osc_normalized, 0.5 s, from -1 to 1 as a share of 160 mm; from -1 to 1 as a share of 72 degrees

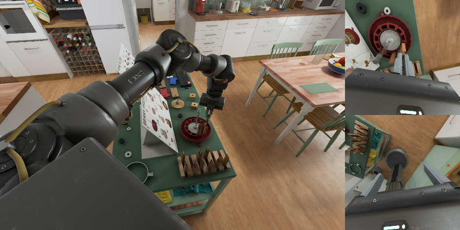R 322 -216 494, 0 0 -100, 0 -100 0, 110. L 653 236 168, 0 0 -100, 32 -95 0, 5. Base. Head 38 46. Camera 113 50 735, 54 43 -72, 62 -78 0

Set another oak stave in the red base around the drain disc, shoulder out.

[0.000, 0.000, 0.000, 0.000, 0.000, 0.000, -1.00, 0.002, -0.001, -0.022, 0.000, 0.000, 0.000, 1.00, 0.000, 0.000, 0.000, 0.000, 0.000]
